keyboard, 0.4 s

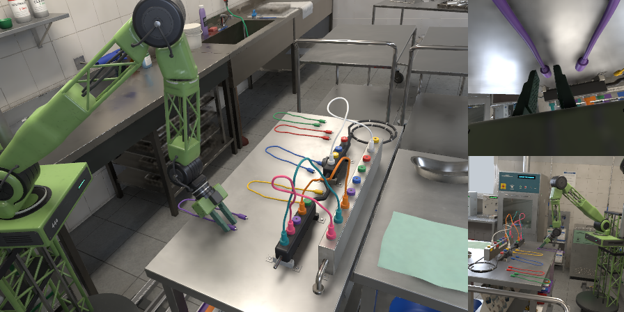R -105 820 874, 53 76 -38, 58 0 82, 28. Base. Camera 829, -6 53 85, 99 12 0

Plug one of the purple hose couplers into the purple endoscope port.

> x28
